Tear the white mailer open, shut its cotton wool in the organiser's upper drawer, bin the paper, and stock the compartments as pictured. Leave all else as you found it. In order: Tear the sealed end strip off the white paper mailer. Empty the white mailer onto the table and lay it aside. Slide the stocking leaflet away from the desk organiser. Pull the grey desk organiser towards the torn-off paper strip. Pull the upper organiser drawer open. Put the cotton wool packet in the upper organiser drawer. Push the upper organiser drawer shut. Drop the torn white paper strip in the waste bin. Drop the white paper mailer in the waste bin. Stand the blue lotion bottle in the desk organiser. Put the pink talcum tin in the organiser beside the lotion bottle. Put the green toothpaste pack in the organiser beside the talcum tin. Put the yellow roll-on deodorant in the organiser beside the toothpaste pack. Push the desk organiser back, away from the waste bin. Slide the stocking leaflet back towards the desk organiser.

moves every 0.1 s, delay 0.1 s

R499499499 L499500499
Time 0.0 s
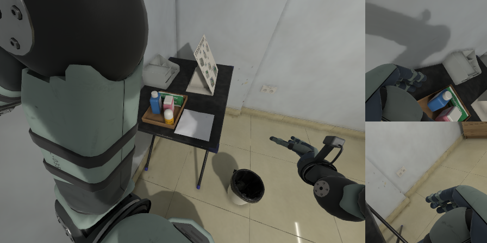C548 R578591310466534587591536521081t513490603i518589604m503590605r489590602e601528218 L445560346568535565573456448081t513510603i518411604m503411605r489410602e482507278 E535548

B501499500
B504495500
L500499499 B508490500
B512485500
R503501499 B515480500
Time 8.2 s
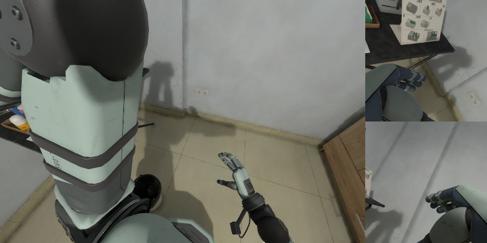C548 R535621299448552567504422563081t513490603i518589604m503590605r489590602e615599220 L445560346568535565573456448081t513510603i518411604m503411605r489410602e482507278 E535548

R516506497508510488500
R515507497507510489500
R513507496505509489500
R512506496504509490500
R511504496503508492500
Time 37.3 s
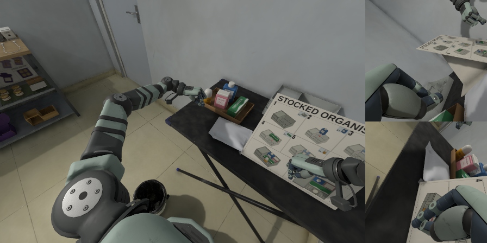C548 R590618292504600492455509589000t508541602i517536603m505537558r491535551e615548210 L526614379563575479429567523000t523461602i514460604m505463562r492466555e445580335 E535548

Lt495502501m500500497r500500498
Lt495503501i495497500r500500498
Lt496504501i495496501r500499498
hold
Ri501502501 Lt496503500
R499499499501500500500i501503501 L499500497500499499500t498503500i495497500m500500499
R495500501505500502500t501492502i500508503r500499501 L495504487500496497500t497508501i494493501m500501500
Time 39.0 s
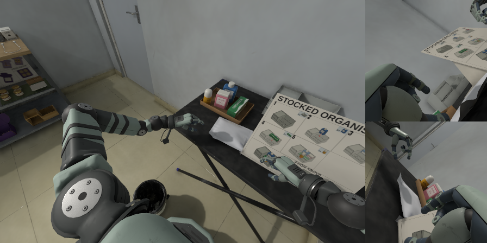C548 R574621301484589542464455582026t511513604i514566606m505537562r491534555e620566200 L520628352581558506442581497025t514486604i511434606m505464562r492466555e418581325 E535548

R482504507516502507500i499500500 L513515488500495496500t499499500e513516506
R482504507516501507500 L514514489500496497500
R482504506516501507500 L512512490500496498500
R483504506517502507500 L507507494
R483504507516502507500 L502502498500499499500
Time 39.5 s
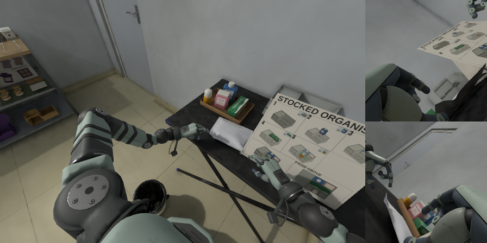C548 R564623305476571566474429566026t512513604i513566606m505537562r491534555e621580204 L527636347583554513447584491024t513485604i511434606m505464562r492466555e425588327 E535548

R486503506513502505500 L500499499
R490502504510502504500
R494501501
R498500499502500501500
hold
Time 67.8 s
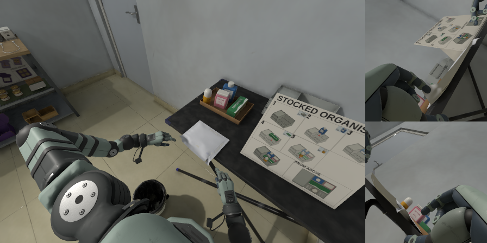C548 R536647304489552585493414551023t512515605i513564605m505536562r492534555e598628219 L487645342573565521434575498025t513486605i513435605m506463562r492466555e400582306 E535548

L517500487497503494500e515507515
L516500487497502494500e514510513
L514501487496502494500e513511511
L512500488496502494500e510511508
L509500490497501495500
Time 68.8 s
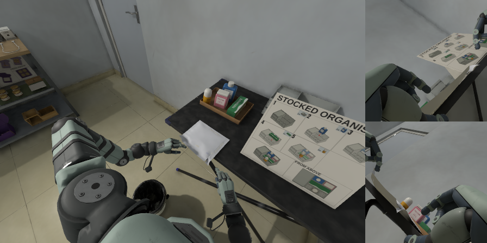C548 R536647303489552585493414551023t512515605i513564605m505536562r492534555e598628219 L500645333584553511447585493025t513486605i513435605m506463562r492466555e410589317 E535548

R497499510t501505500i500496500 L513496500500501500500t500496500i500503500
R495499521t501506500i500495500 L526494501500502500500t500495500i500505500
R495499526t500506500i499495500 L527496501500502500500t500495500i500505500
R494499525500499501500t500506500i500495500 L521499501t500495500i500505500
R493498524t500505500i500494500e491500515 L518500500500501500500t500495500i500505500
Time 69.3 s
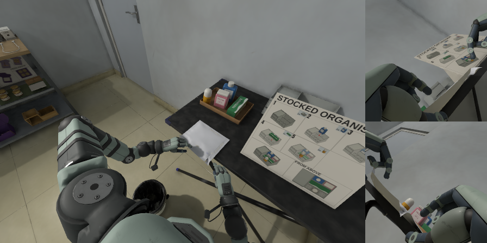C548 R534647311489552585493414551015t513520605i513560606m505536562r492534555e595628225 L508644333584553509447585494018t513482605i513439605m506463562r492466555e414590320 E535548

R494498522t500505500i500494500 L517501500t500495500i500505500
R496499513t500506500i500494500 L511501499500501500500t500495500i500505500
R499499504t500506500i501494500 Lt500495500i500505500
Rt500506500i501494500 Lt500495500i500505500
Rt500506500i501494500 L500498499t500494500i500506500
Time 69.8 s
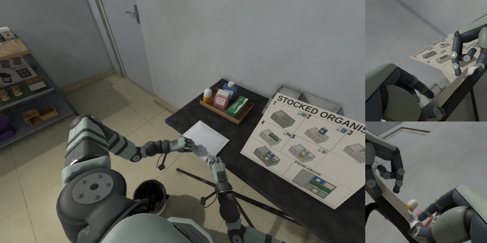C548 R532646320488552585494414551003t513529605i513551606m505536562r492534555e592628231 L514645333585553507447585495008t513475605i513447606m506463562r492466555e419592323 E535548

Rt500506500i501494500 Lt500494500i501506500
Rt500507499i501494499 Lt500494500i501506500
R500499499t500507499i501493498 Lt500494500i501506500
Ri501493498 Lt500494500i501506499
Rt500508497i501491497 Lt500493499i501507498
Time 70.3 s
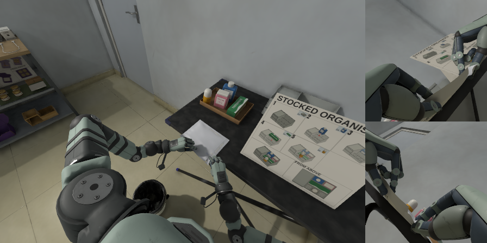C548 R532646320488552585494414551000t513535605i514546606m505536562r492534555e592628231 L514644333585553507447585495000t513467605i514454606m506463562r492466555e419592323 E535548

Rt502520491i503479491m500500498r500500498 Lt500490497i501509497
Rt503531484i505469483m500500497 Lt502479491i504521491m500500498r500500498
R501498500500499499500t504533482i507467481r500500497 L501498500t504469484i506530483m500500497
R504492504498496499500m500500497 L504492504500504502500t504466481i507533480r500500497e496494499
R507484508495493499500i507466480r500500498 L507484509500508504500m500500497
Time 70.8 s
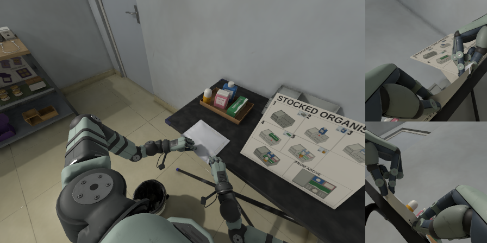C548 R532646321487552584492415552000t513536605i514546606m505536559r492534553e592627231 L515644334584553507447585495000t513467606i514456606m506463560r492466553e419592323 E535548

R510478512494492499500t504533482m500500497r500500498 L509478514501509504500t504465481r500500498
R513473515495493499500t503537481r500500498 L512473516501510503500t502461481m500500497r500500498
R515470517496493499500t502543480m500500497r500500498 L513468519502509502500t500456480r500500498
R515467518497493499500t500549479i504484488r500501498 L515464522503509501500t498452479i505520485m500500497r500500498
R499503496502503501500i502489491m500500498r500501498 L501500498500499500500i504515488r500500498 B500500500
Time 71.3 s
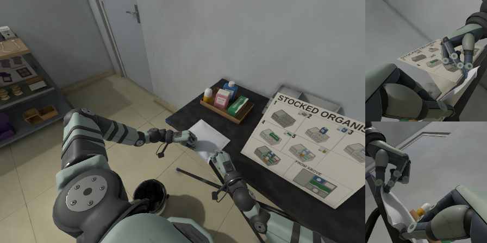C548 R535640324476565572479424562001t523517608i517525597m505537555r492534550e605612234 L517640337577562490437578503002t528483607i517475597m506463556r492466550e418585323 E535548

Rt494557479i502491493m500501498r500501498 Lt488444480i501507494m500500498r500499498
Rt494547479i503487490 Li502509493m500499498
R492524488502505501500t493531483i504481487r500501499 Li503513490
R493522485t493528484i505480486 Lt492453479i504515488r500499499
Rt487494501i498510504m500500501r500500501 Lt491456480
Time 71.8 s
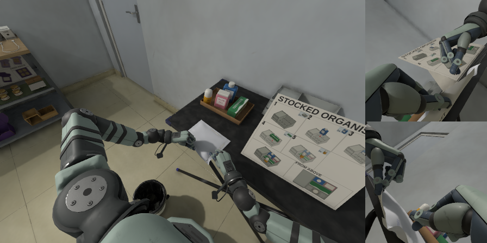C548 R534643323478563574482422561000t526544603i516533602m505538553r492536547e605612234 L516641336578563492437578502000t528471606i517471599m506462553r492465548e418585322 E535548

Rt492523487i504482487
Rt493530483i505477483 Lr500499499
Rt494529484r500501499
Rt491514492i502490495
Rt488490501i498511504 Lt490466482
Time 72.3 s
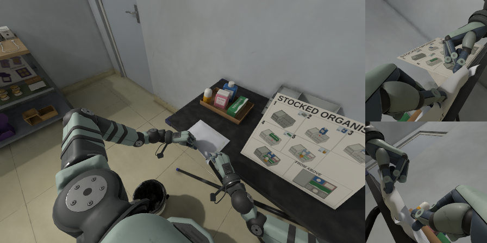C548 R534642323479562575483422560000t525546602i516532601m505538554r492536548e603614233 L516641336578562492437578502000t528462604i516470600m506462553r492464546e418585323 E535548

Rt488489501i498510503m500499503r500498503 L503497497500500499500t490468483
Rt489492501m500499505r500498505
Rt490496501i498505502m500499506r500498506
Rt491499500i498504501m500500503
Rt492498500r500500501
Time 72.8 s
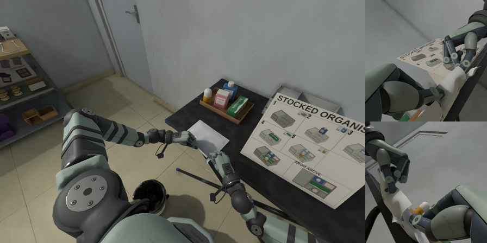C548 R534642323479562575483422560000t523539602i515537604m505536559r492534553e603614233 L516641336578562492438578503000t528458603i516470600m506462553r492464546e418585323 E535548

Rt492499500m500500499r500500499
hold
Rt493498500m500500498r500501498
Rt495497500i497504501 Lt493474485
Rt494492501i496509502m500501500r500501500 Lt492483491i502510493m500500501r500501502
Rt496481503i495519504m500500503r500499502 Lt489510503i498488504m500501505r500502505
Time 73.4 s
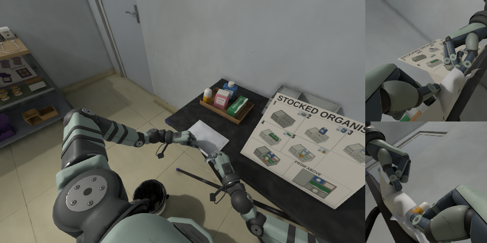C548 R534642323479562575483422560000t523540600i515538603m505536558r492535551e602614233 L517641336578562492438579503000t529449599i517471599m506462553r492464546e418585323 E535548

Rt495473502i494527504m500500504r500499504 Lt487529506i496469507m500501508
Rt495479501i496521501m500500502 Lt487533505i496466505m500501507r500502506
Rt493482501m500500502 Lt488534505i498476502m500500505r500500505
Rt492484502i499503499 Lt486538503r500500504
Rt491484503i500499499 Lt486539502
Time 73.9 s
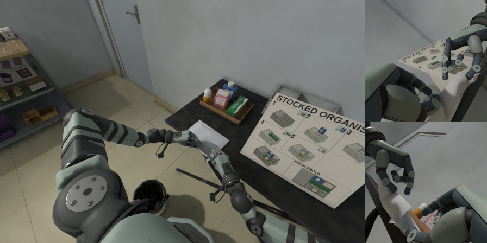C548 R533641324478562576483421559017t518522601i511566607m505537562r492534555e603614235 L517639336579561491439579503001t520464600i513437605m506463562r492466555e418585324 E535548

R502503500499500499500t491485503 Lt487540501i500499500
Rt490485502i500499499 Lt487537501
Rt500501500i501500499 Lt488535501
Rt504506500 Lt492523498
Rt504507500 Lt497511498
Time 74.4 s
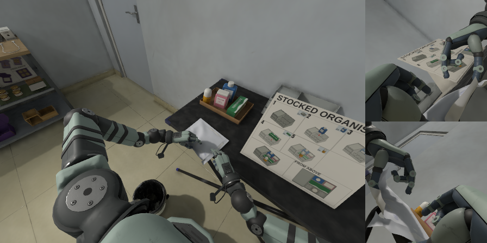C548 R534642323479563575482422560029t509509604i512564606m505537562r492534555e602614234 L517641336578562491438579502036t507498603i513436605m506463562r492466556e418585323 E535548

Lt500502499
Rt501503500i501499500 Lt503494500
Ri500499500 L501499499t506485502
Ri500499500 Lt506485503
Lt505488502
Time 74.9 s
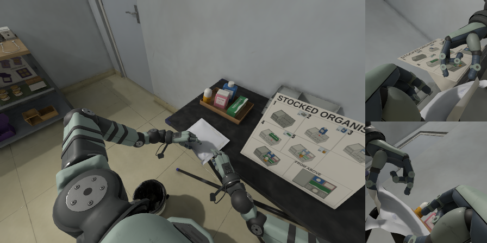C548 R534642323479563575482422560022t513515604i513564605m505537562r492534555e602614234 L517641336578562492438579502033t509494603i513436605m506463562r492466556e418586323 E535548

Lt502494501
hold
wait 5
R500500498
hold
hold
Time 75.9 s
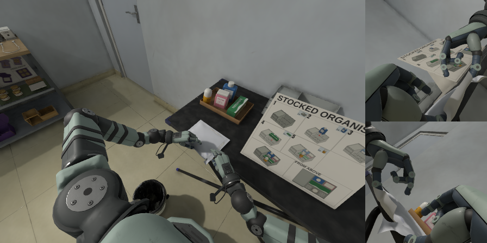C548 R534642323479563575482422560022t513515604i513563605m505537562r492534555e602614234 L517641336578562492438579502024t512486604i513436605m506463562r492466556e418586323 E535548

R502499489 L499491498
R503499479e506504484 L496484498
R503499474 L488484498
R503500473 L480490499
R503500473 L475494500
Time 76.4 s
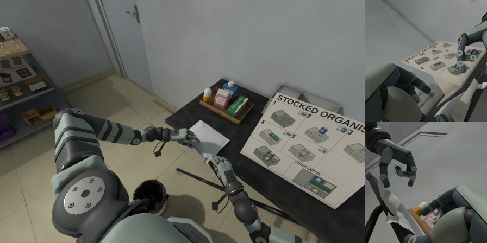C548 R535642315479563575482422560022t513515604i513563605m505537562r492534555e604615228 L513635336578562492438578502024t512486604i513436605m506463562r492466556e413583320 E535548

R503500474 L475496499
R504500477 L478496499
R503501481 L482498498
R502500489 L489499499
hold
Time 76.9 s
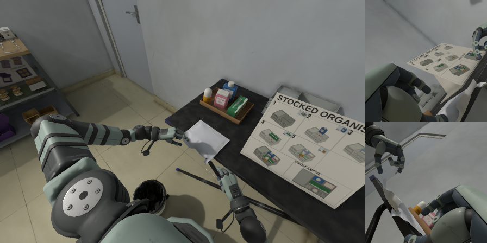C548 R537642303479563575483422560022t513515604i513563605m505537562r492534555e608616219 L501634336578562492438579502024t512486604i513436605m506463562r492466556e404581312 E535548

R500500499
L501499499
hold
hold
hold
L500499498
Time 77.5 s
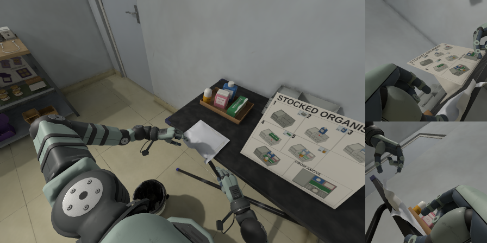C548 R537642303479563575483422560022t513515604i513563605m505537562r492534555e608616219 L501634336578562492438579502024t512486604i513436605m506463562r492466556e404581312 E535548

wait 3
Rt500503500i500496500
Rt500505500i500495500
Ri500495500
Rt500504500i500495500
Rt500504500i500495500
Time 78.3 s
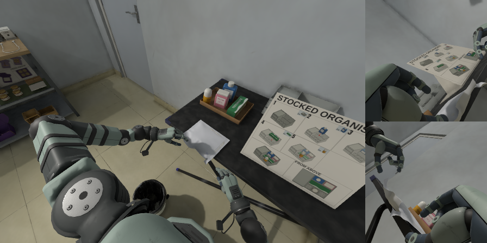C548 R536642303479563575483422560016t513519604i513559605m505537562r492534555e608616219 L501634336578562492438579502024t512486604i513436605m506463562r492466556e404581311 E535548

Rt500504500i500494500
Rt500504500i501494500
Rt500504500i501494500
Rt500504500i501494500
Rt499504500i500494500
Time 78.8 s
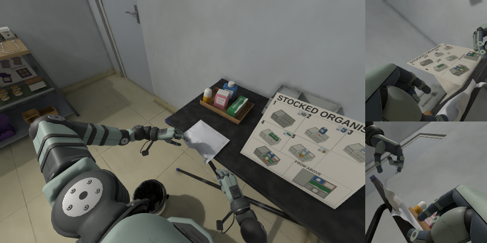C548 R536642303479563575483422560006t513525605i513551606m505537562r492534555e608616219 L501634336578562492438579502024t512486604i513436605m506463562r492466556e404581311 E535548

Rt499505500i500494500
Rt500505500i501494499
Rt500505500
Rt500505500
Rt500505500
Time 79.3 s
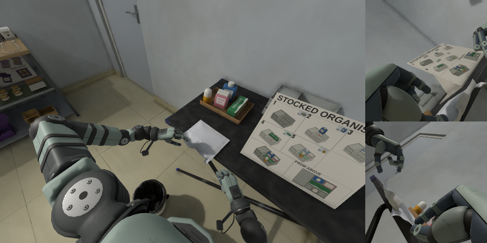C548 R537642303479563575483422560000t513531605i514542605m505537562r492534555e608616219 L501634336578562492438579502024t512486604i513436605m506463562r492466556e404581311 E535548

Rt500505499i500496499
Rt501506498i501494498m500500497r500500498
Ri501494498
Rm500500497r500500498
Rt501503499i502506502m500498503
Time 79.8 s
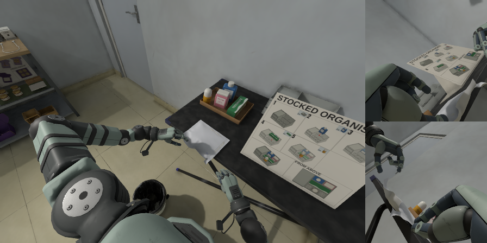C548 R537642303479563575483422560000t512534605i515542605m505537560r492534553e608616219 L501634336578562492438579502024t512486604i513436605m506463562r492466556e404581311 E535548

Rm500501506r500500499
Ri502506501m500502507
Ri502505501m500501506
Ri502506501
Rm500499504
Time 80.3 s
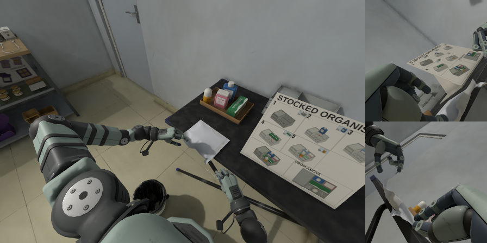C548 R537642303479563575483422560000t513536604i518549607m505537568r492534552e608616219 L501634336578562492438579502024t512486604i513436605m506463562r492466556e404581311 E535548

Rm500499504
hold
Rm500499503
Rm500499503
Rm500499504
Rm500499504
Rm499500504
Rt501510495m500497502
Ri500503500m500497502
Rt501508496m500498502
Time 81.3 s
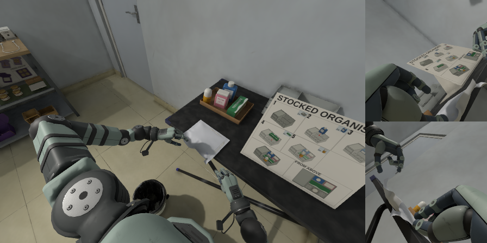C548 R537642303479563575483422560000t515540602i518550608m505533577r492534552e608616219 L501634336578562492438579502024t512486604i513436605m506463562r492466556e404581311 E535548

Rm500499503
Rm500499503
Rm500499503
Rm500500503
Rm500500504
Rm500500504
Rm500500504
Rm500501504
Rm500501504
Rm500501504
Rm500501504 L503498497500498501500
Rm500501504 L507497493500494503500
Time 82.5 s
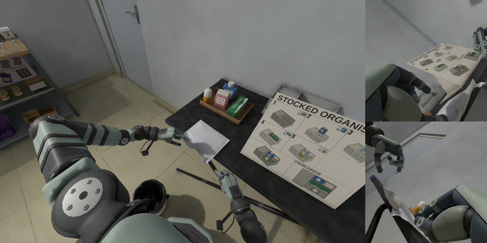C548 R537642303479563575483422560000t516542601i518551608m505531586r492534552e608616219 L501634336578562492438578502024t512486604i513436605m506463562r492466556e404581311 E535548

Rm500502504 L510496489500490505500
Rm500502504 L513496486500487507500
Rm499502504 L515495484500486508500
L515495484500485508500
L515496485500485508500
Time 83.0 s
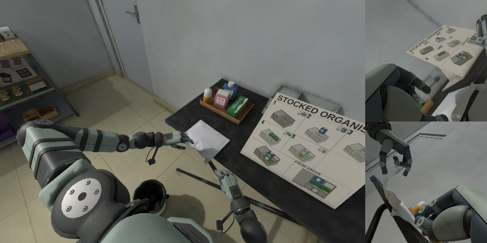C548 R537642303479563575483422560000t516543601i518552608m504533591r492534552e608616219 L507632330570571508430571488024t512486604i513436605m506463562r492466556e400581306 E535548

L515496485501486508500
L513496488501488507500
L510498491500490505500
L506499495500494503500
L502499498500497501500
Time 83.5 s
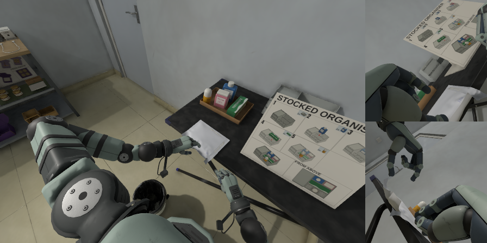C548 R536642303479563575483422560000t515543601i518552608m504533592r492534552e608616219 L514631325558578522427562471024t512486604i513436605m506463562r492466556e403581310 E535548

hold
L500500499500500500500
hold
Lt500501500i500498500
Lt500506501i501492501m499500509
Lt500514501i504485501m498488529
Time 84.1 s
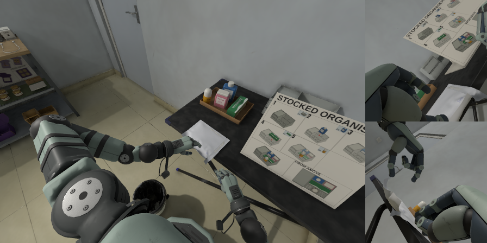C548 R536642303479563575483422560000t515543601i518552608m504533592r492534552e608616219 L514631325557579523427562470025t512487604i513435605m506463563r492466556e404581312 E535548

Lt501520499i504480499m499469539
Lt501518498i505486499m500452531
Li504492499m501463514
Lt500505499i503496499m501478501
Lm501490499
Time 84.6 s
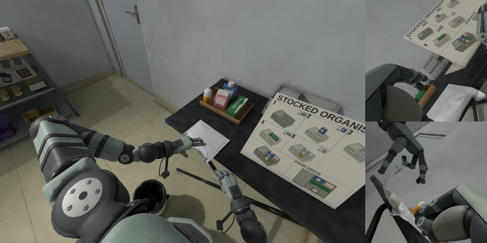C548 R536642303479563575483422560000t515543601i518552608m504533592r492534552e608616219 L514631325557579523427562470081t513510603i519412605m505418606r492466556e404581312 E535548

hold
L501502498500501500500t500497501i500504501m500505500
L504508499501502499500t500494501i500508501m500510500
L506513501501503499500t500491501i500510500m500512500
L507514502501504499500t500489500i500507499m500511500
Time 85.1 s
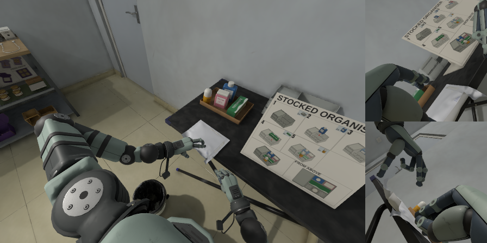C548 R537642303479563575483422560000t515543601i518552608m504533592r492534552e608616219 L515634325558578522427563472074t513506604i520419607m505419605r492466556e406582314 E535548

Ri501500500 L507513502500504499500t500489500m500510500
L507513502500504499500t500489500i500505499m500511500
L507512502501503499500t500489500i500507500m500511500
L506510501t500489500i500510500m500511500
L506507501t500489500i500511500m500510500
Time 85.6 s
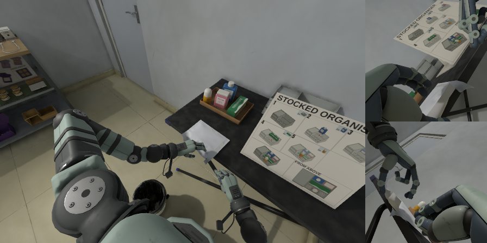C548 R536642303479563575483422560000t515543601i519552608m504533592r492534552e608616219 L519641326561577519427564477043t513489605i520430605m505437605r492466556e413584320 E535548

L506507501t500490500i500511500m500505500
L505505501t500494500i500508500
Lt500494498i500504499m500506498r500500499
L501500499t499500500i500501500m500502500
Lt500498500i500503500
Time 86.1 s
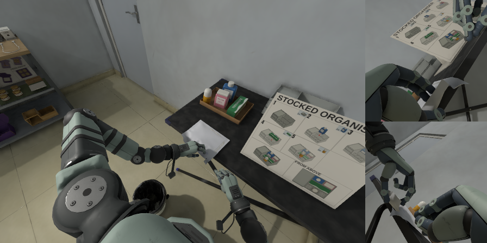C548 R536642303479563575483422560000t515543601i519552608m504533592r492534552e608616219 L521644327561577519427564477020t513477604i520443605m505446605r492466555e417585323 E535548

Lt501492498i500505499m500503499r500500499
Lt500500501i500501500m500499500r500500501
Lt500499500i500501500m500501500r500500501
Lt499503501i500499501m500498501
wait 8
L499500500
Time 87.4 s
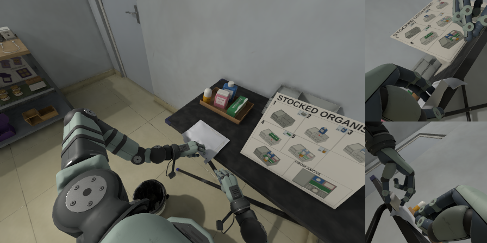C548 R536642303479563575483422560000t515543601i519552608m504533592r492534552e608616219 L521644327561577519427564477018t512476604i520445606m505446605r492466556e418586323 E535548

hold
hold
hold
L501500499t500496500i500504500m500504500
L502501499t500495500i500506500m500505500
Lt500495500i500506500m500505500
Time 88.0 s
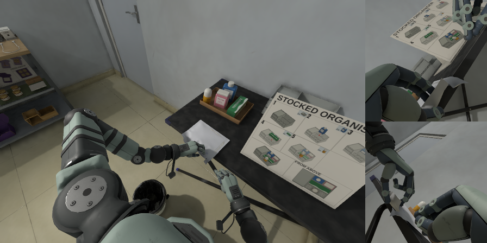C548 R536642303479563575483422560000t515543601i519552608m504533592r492534552e608616219 L521644327561577519427564477014t512474605i520447606m505448605r492466556e418586324 E535548

Lt500495500i500506500m500505500
Lt500496500i500506500m500505500
Lt500495500i500507500m500506500
Lt500495500i500507499m500506500
Lt500494500i500508498m500506500
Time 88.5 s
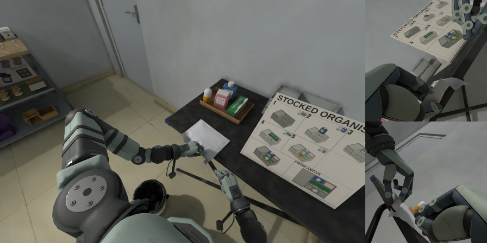C548 R536642303479563575483422560000t515543601i519552608m504533592r492534552e608616219 L522645327561577519427564477000t512468605i520455606m505456606r492466556e418586324 E535548

Lt500494499m500506499
Lt500492499m500505499
Lt501491497i498504498m500505497r500500499
Lt501486496i497506498m499507496r500500498
Lt501482494i497507497m498509495r500500497
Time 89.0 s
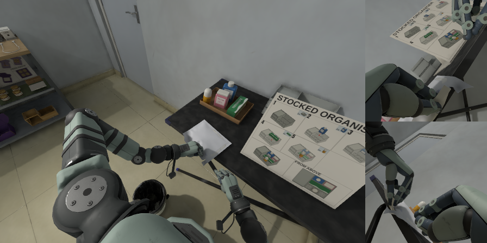C548 R536642303479563575483422560000t515543601i519552608m504533592r492534552e608616219 L521645327561577519427564477000t512467606i521460605m506458607r492466555e418586324 E535548

hold
Lt502483495r500500498
Lr500500498
Ri500501500 Lr500500498
Rt499497501i500505501m500502502 Li497507497r500500498
Rt498483505i500515501m500514509 Lr500500498
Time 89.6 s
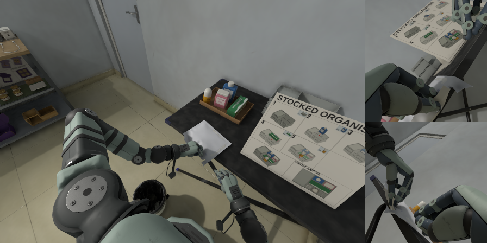C548 R536642303479563575483422560000t515543601i519552608m504533592r492534552e608616219 L521645327561577519427564477000t512466606i521459605m503459607r492466551e418586324 E535548

Rt498465506i501527499m502532514r500500501 Lr500500498
Rt497455502i501529497m502545512r500500503 Lr500499498
Rt499464498m500540504
Rt500478497i500512497 Lr500499499
Ri500507498m499512499 Lr500499499
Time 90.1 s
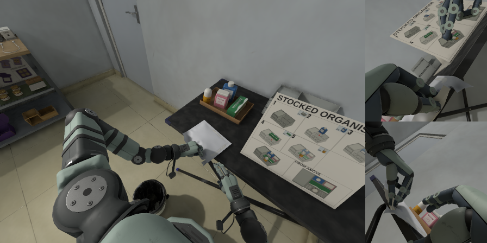C548 R536642303479563575483422560074t513496605i520584606m506582606r492534555e608616219 L521645327561577519427564477000t512466606i522459605m503459607r492465548e418586324 E535548

Rt500496499
Rm500502500
R500500499501500500500t500505501i500498501m500499500
R499501501503499501500t500509501i500494501m500495499
R498502503506497503500t500511501i500491501m500492500
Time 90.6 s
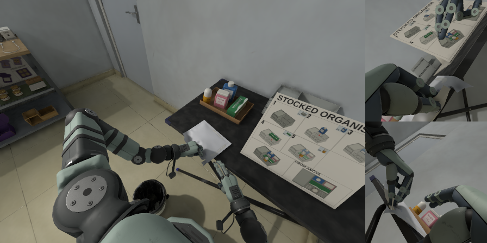C548 R536642303479562576483421559081t513493604i520587605m505589606r492534555e607616219 L521645327561577519427564477000t512466606i522459605m503459607r492464547e418586324 E535548

R498503504507496503500t499511500i500490500m500490500
R498503503507497503500t499511500i500490500m500489500
R497503503507497503500t500511500i500490500m500489500
R497503504508497503500t500511500i500490500m500489500
R498503504508497503500t500511500i500490500m500489500
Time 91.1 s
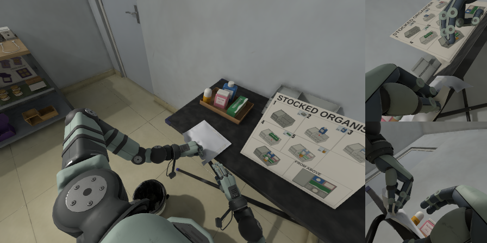C548 R535644305471550581484414548049t513510605i520571606m505572605r492534555e605618220 L521645327561577519427564477000t512466606i522459605m503459607r492464547e418586324 E535548

R498503504507497503500t500503500i500490500m500489500
R498503504507496503500t500503500i500495500m500495500
R498503504507497503500t500503500i500496500m500495500
R497503503507497503500t501508499i500496499m500497499
R497503503508497503500t500501500i500498500m500498500
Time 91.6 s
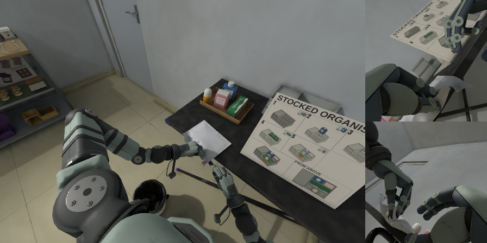C548 R533645308463537585487407534029t512519605i520560606m505560606r492534555e601623222 L521645327561577519427564477000t512466606i522459605m503459607r492464547e418586324 E535548

R498503504508497503500t500500499m500499500
R498503504507497503500t500499500i500501500
R498502504507497503500
R498502503506497502500
R499501502
